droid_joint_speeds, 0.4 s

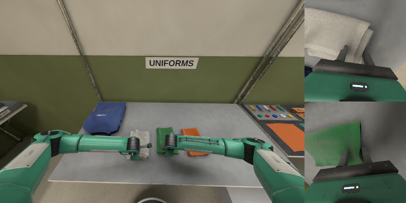R joints 51 34 -91 108 39 -78 -9, 474 -107 820, 21 -1 -98, -98 0 -21, 40. L joints 57 34 -100 111 -139 74 -3, 451 105 818, 20 0 -98, -98 1 -20, 48. Torso joints 761. Base. Head 0 40. Camera 140 0 1562, 76 0 -64, 0 -100 0

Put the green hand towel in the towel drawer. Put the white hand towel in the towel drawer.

[-0.01, 0.00, -0.02, 0.01, -0.12, 0.02, 0.04, 0.70, 0.00, 0.00, -0.01, 0.01, -0.10, 0.00, 0.04, 0.65, 0.000, 0.000, 0.000, 0.000, 0.00, 0.00]
